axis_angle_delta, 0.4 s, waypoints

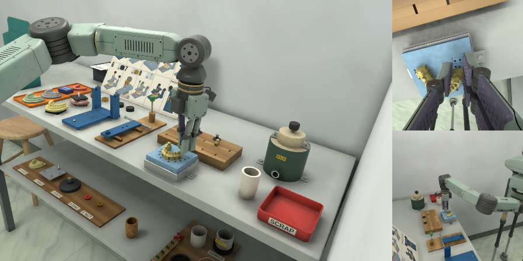R 592 -376 79, 0 0 -100, -53 -85 0, 14. Base. Camera -88 -561 461, 88 20 -43, 27 -96 10

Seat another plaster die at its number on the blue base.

position: -0.1 0.0 -0.7; gripper: 0.9
base: 0.0 0.0 0.0
